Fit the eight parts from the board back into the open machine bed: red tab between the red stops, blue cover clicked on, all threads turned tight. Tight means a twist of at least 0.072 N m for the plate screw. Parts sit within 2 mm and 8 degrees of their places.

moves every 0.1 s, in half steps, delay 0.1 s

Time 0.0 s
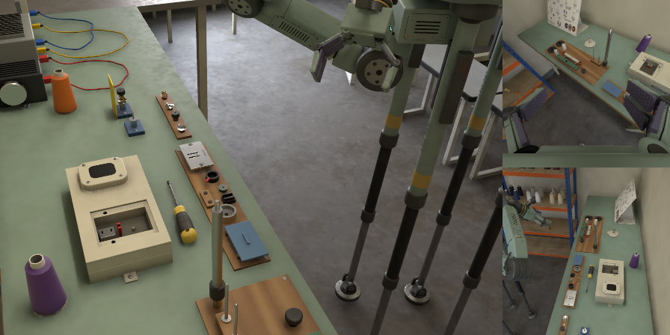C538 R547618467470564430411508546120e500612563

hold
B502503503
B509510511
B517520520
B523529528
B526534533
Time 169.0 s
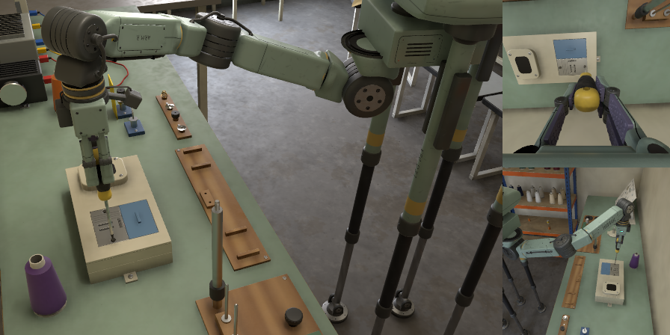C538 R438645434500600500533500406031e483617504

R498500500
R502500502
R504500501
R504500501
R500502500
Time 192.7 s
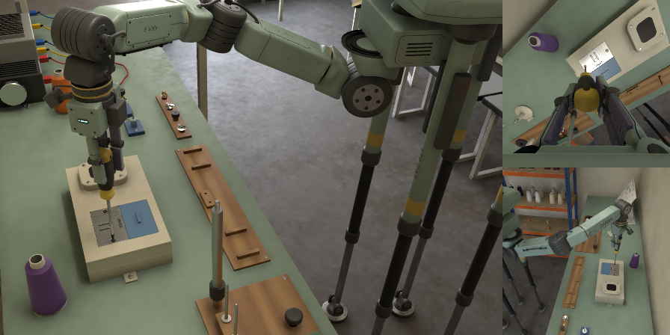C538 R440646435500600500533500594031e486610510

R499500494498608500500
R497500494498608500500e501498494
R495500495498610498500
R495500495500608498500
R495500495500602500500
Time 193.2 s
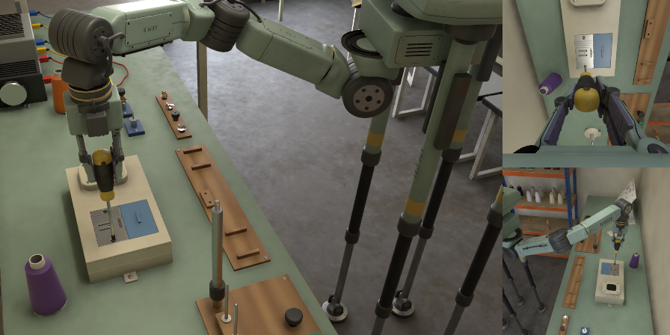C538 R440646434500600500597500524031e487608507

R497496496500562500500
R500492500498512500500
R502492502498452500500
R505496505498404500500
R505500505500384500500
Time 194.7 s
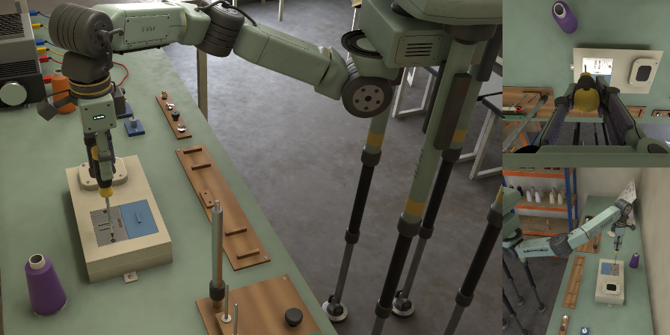C538 R439645437500600500450500586031e484612510

R491500497500388500500
R495502497500418500500
R498502498500456500500
R500502500500482500500
R501500504
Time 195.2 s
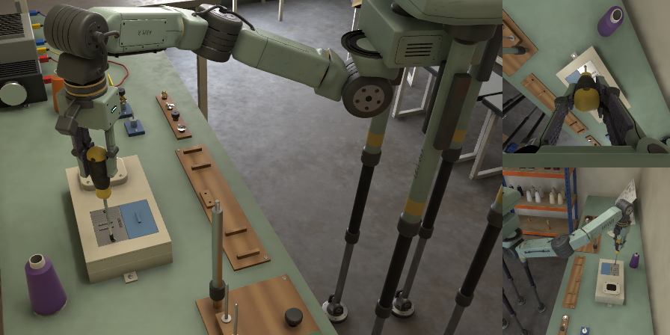C538 R438645436500600500402500522031e484615508

R501500506
R501500506500500500500
R500500502
R500500498
R499500494
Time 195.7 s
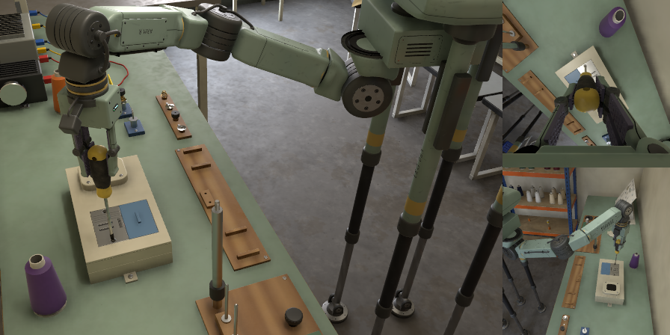C538 R438645437500600500402500519031e483615509

R499500494
hold
R500500502
R501500506
R501500506498500500500
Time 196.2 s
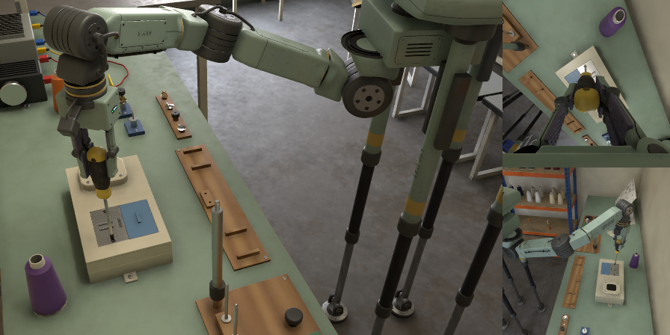C538 R438645437500600501402500519031e484615508

R500502502
R500502498
R499502496
hold
hold
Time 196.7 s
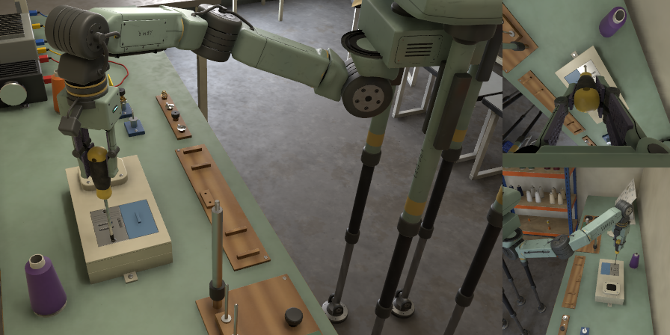C538 R438646437500600500402500519031e483615509

hold
R504500501500548500500
R506500501500596500500
R508500499500618500500
R508500497500618500500
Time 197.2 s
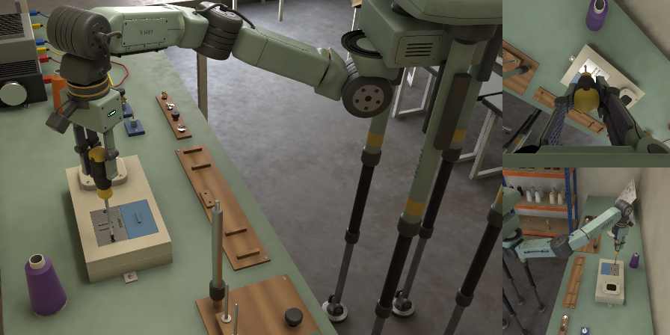C538 R439646437500600500420500560031e484614509

R507500495500618500500
R507500495500622500500
R505500493500620500500
R503500493500618500500
R501500492500618500500
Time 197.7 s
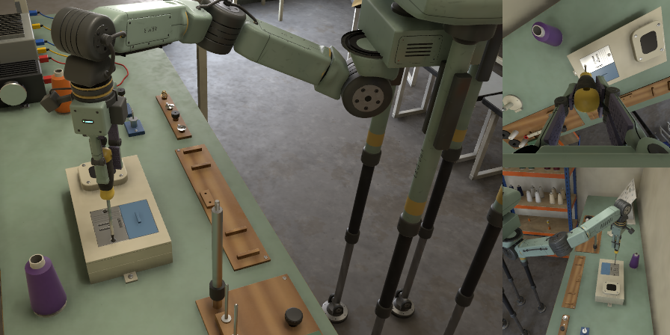C538 R440646436500600500517500599031e485611510

R501500492500620500500
R499500492500620500500
R497500492500620500500
R495500495500620500500
R493500495500616500500
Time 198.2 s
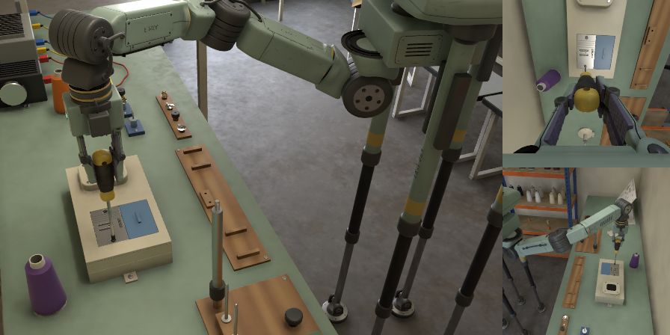C538 R440646434500600500595500532031e487607508

R495500497500576500500
R498500498500532500500
hold
hold
R500496500500498500500
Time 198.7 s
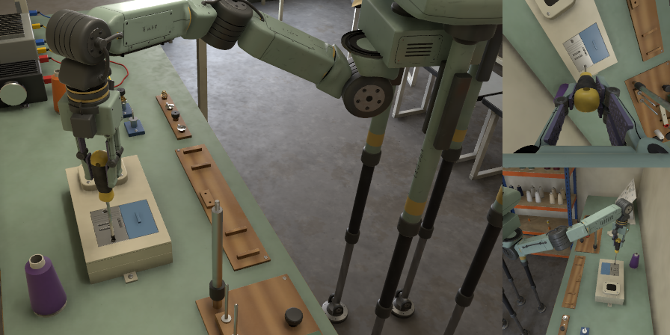C538 R439646433500600500599500489031e488606506

R502492500500492500500
R502484500500492500500
R502478502500492500500
R505476509502480500500
R513476518506460501500
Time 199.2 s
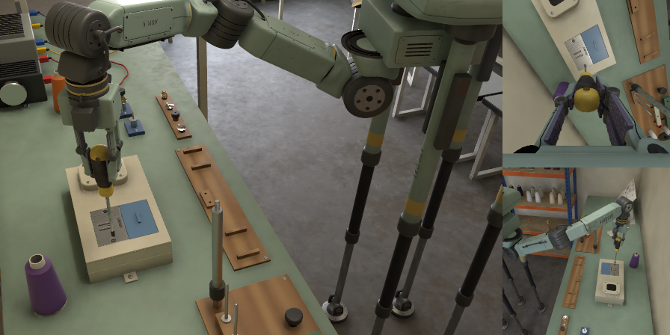C538 R440642433500600500600500496031e488605506

R521482531510432502500
R527488542514410500500e498496537
R530494548516400498500
R530496550519394493500
R530494550521394491500
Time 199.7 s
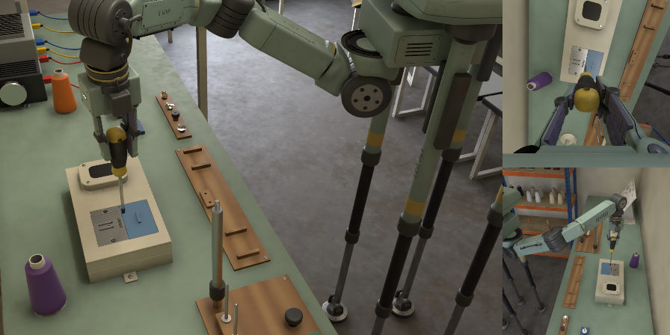C538 R446639443496599510577497563031e489603513

R528494550521396489500
R526496553522396486500
R524500551526396482500
R524506549527396480500
R521512545527398478500e508490527
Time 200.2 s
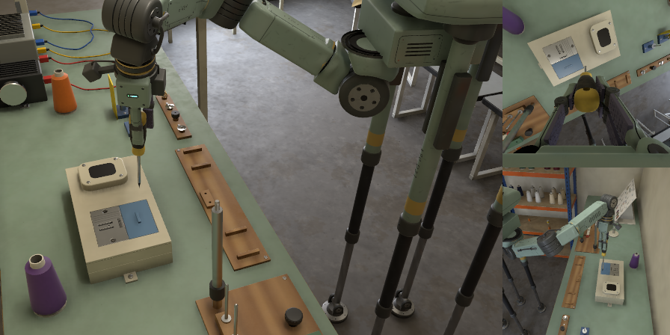C538 R453638457491597525492475596031e489602523

R521520543530398473500e512484522
R522528539532404471500e511486517
R522540535536406468500e504494512
R519550533537406466500e501500506
R521556529539410462500e498504500
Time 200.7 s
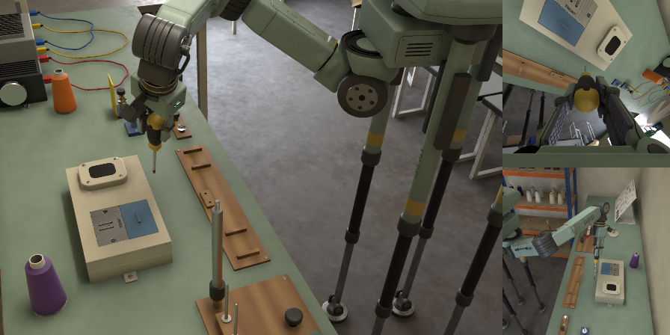C538 R459646467485590542415467541031e491600529

R522564527540412459500e493510497
R520568523537424462500e489518494
R515568520529440467500e485524494
R510558513521462477500
R505542505510484488500
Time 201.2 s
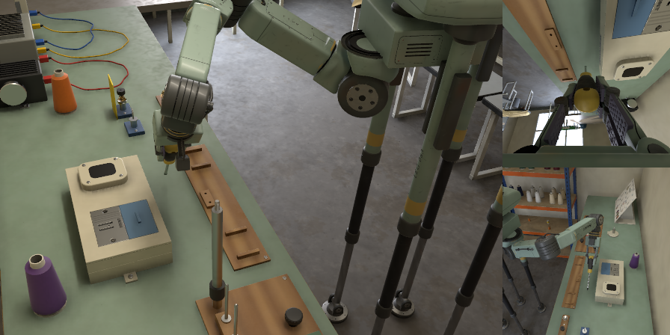C538 R464664474479579557405497470031e489603528

R502528500
R500516500500498500500
R500508500
R500502500
hold
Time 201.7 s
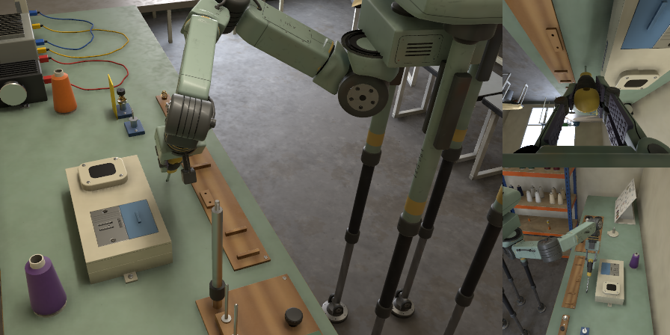C538 R464669474479579558406500466031e487607527

hold
R507508493498500500509
R514516484496500499500
R514524475493500497500
R512528472489502496500
R511536470487502496500
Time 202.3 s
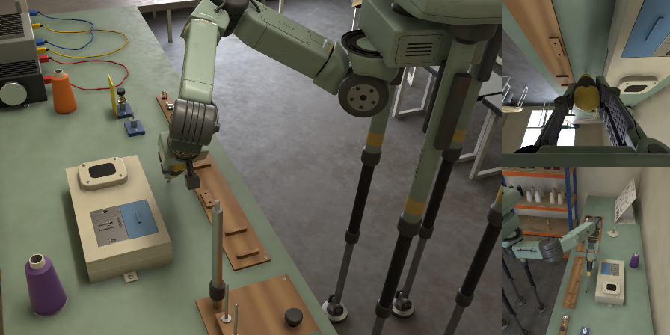C538 R466672471479580556406500466032e486608526

R511544470487500494500
R510548472487500494500
R508548474485500496500
R509550478485500496500
R507550481485500494500
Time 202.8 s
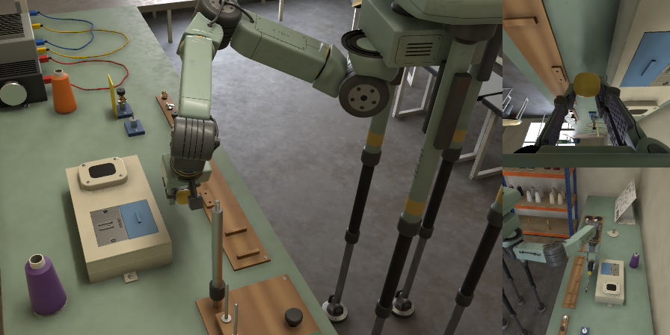C538 R469683464483587546406500466032e483615524

R504546485487500496500
R504542489489500496500
R503536493491500497500
R501530496491500497500
R502522498
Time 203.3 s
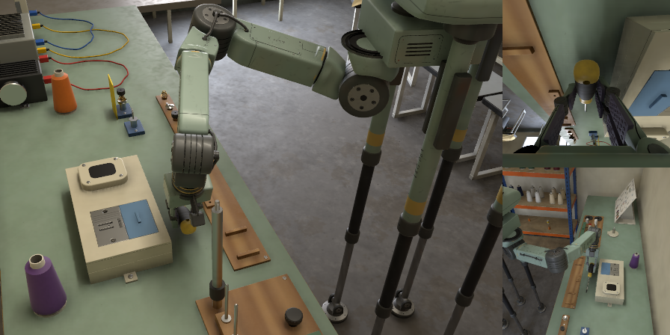C538 R470695460487592537406500466032e480623526

R502516500496500499500
hold
hold
R500500500
hold
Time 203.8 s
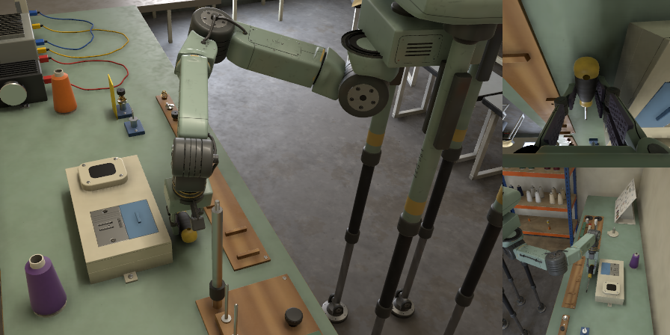C538 R470699460488593534406500466032e480625528

R500500500500500500514
hold
hold
hold
hold
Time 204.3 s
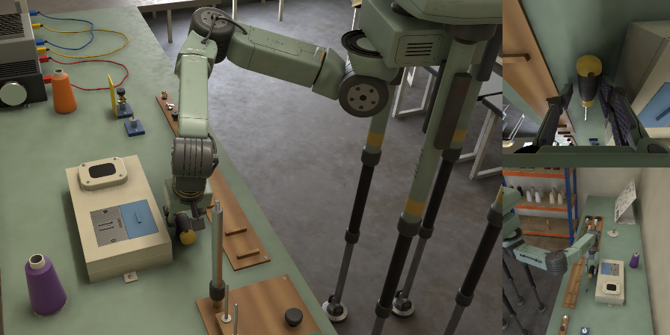C538 R470699460488593534406500466046e480625528

hold
R500492498
R501482494
R504466487498500500500
R507452483494502503500
R505434481476508518500
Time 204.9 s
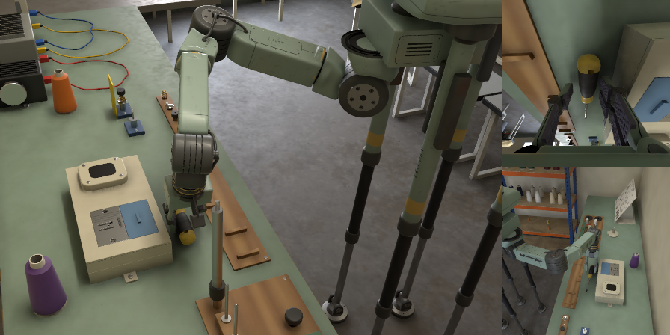C538 R471695458488593534406500466046e480623527

R503424481458518531500
R502426488443524537500e527474593
R500438490435524536500e519522608
R497448494433524535500e517550611
R495450495430524531500e524550604
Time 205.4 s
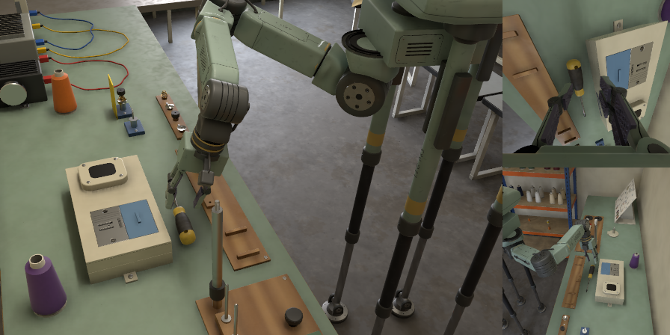C538 R472677454465594500407465488046e486618544

R497456496437520526500e526546587
R497462496447516520500e523544569
R497474496462510514500
R498484498477506508500
R500494500488502504500
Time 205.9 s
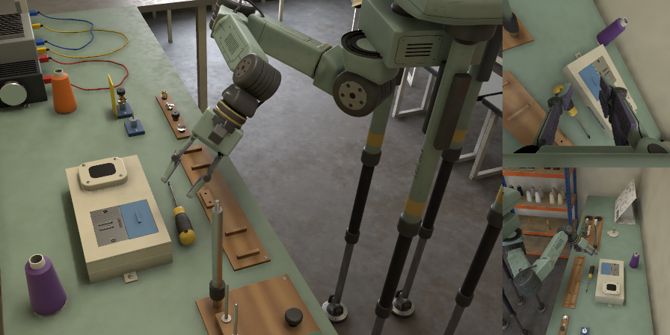C538 R471666453443573463418449526046e491629565

hold
R500502500
hold
hold
hold
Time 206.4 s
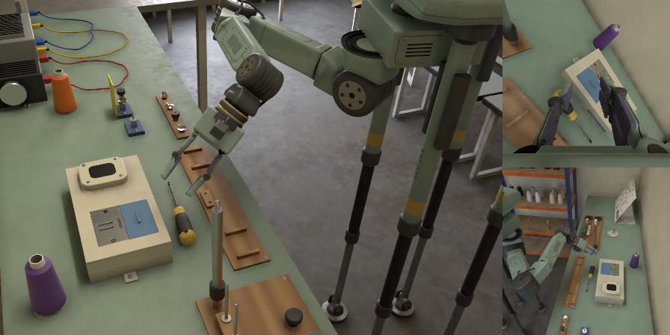C538 R471665453441570460419449530046e492631567

hold
hold
hold
hold
hold
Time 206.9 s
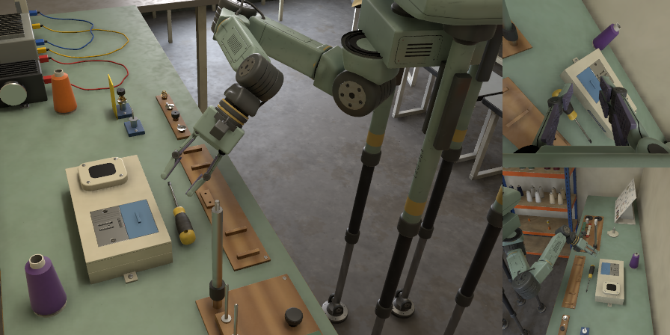C538 R471666453441570460419449530046e492631566

done
